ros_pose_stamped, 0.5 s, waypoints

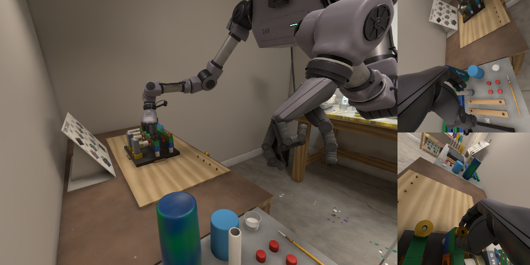R 484 -399 142, -1 -2 -100, 43 90 -2, 21, tips 14 28 124, 22 65 125, 5 64 124, -11 40 60, -27 38 54. L 450 342 298, 4 37 -93, -52 80 30, 65, tips 15 -7 125, 24 -86 125, 5 -87 125, -11 -40 66, -27 -37 60. Base. Camera 772 510 466, -49 -81 -32, -84 53 -5
right_pose: {position: {x: 0.4839, y: -0.3994, z: 0.1424}, orientation: {x: -0.220, y: -0.975, z: 0.009, w: 0.002}}
right_gripper: {position: 0.0208}
right_thumb: {thumb_x: 0.0141, thumb_y: 0.0285, thumb_z: 0.1236}
right_index: {index_x: 0.0221, index_y: 0.0649, index_z: 0.1253}
right_middle: {middle_x: 0.0050, middle_y: 0.0638, middle_z: 0.1244}
right_ring: {ring_x: -0.0115, ring_y: 0.0405, ring_z: 0.0598}
right_little: {little_x: -0.0272, little_y: 0.0378, little_z: 0.0543}
left_pose: {position: {x: 0.4496, y: 0.3425, z: 0.2978}, orientation: {x: -0.261, y: 0.946, z: 0.178, w: 0.071}}
left_gripper: {position: 0.0647}
left_thumb: {thumb_x: 0.0152, thumb_y: -0.0071, thumb_z: 0.1246}
left_index: {index_x: 0.0241, index_y: -0.0865, index_z: 0.1253}
left_middle: {middle_x: 0.0050, middle_y: -0.0873, middle_z: 0.1251}
left_ring: {ring_x: -0.0113, ring_y: -0.0403, ring_z: 0.0660}
left_little: {little_x: -0.0270, little_y: -0.0375, little_z: 0.0595}
base: {forward: 0.0000, left: 0.0000, turn_left: 0.000}

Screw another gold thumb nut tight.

right_pose: {position: {x: 0.4841, y: -0.3983, z: 0.1432}, orientation: {x: -0.688, y: -0.725, z: 0.003, w: 0.000}}
right_gripper: {position: 0.0067}
right_thumb: {thumb_x: 0.0180, thumb_y: 0.0461, thumb_z: 0.1186}
right_index: {index_x: 0.0211, index_y: 0.0544, index_z: 0.1222}
right_middle: {middle_x: 0.0050, middle_y: 0.0562, middle_z: 0.1218}
right_ring: {ring_x: -0.0115, ring_y: 0.0419, ring_z: 0.0559}
right_little: {little_x: -0.0273, little_y: 0.0395, little_z: 0.0512}
left_pose: {position: {x: 0.4508, y: 0.3425, z: 0.2973}, orientation: {x: -0.262, y: 0.945, z: 0.183, w: 0.071}}
left_gripper: {position: 0.0648}
left_thumb: {thumb_x: 0.0153, thumb_y: -0.0071, thumb_z: 0.1245}
left_index: {index_x: 0.0245, index_y: -0.0863, index_z: 0.1256}
left_middle: {middle_x: 0.0050, middle_y: -0.0878, middle_z: 0.1252}
left_ring: {ring_x: -0.0113, ring_y: -0.0403, ring_z: 0.0653}
left_little: {little_x: -0.0270, little_y: -0.0379, little_z: 0.0599}
base: {forward: 0.0002, left: -0.0006, turn_left: 0.000}
